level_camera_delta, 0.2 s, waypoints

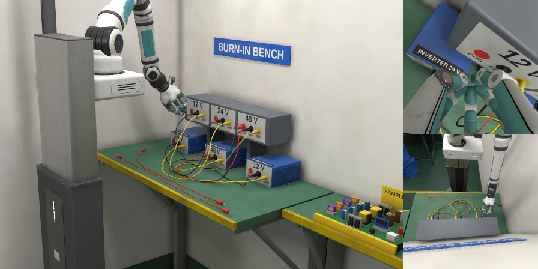R -85 540 2496, 53 77 36, 34 20 -92, 8, tips 0 -12 147, 12 -4 147, 7 10 147, -7 10 147, -12 -4 148. Base. Camera 752, 0 25 97, 100 -1 0

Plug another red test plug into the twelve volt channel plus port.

R495503500500498500499t500500499i500500500m500500500r501499500l501500499 B500500500
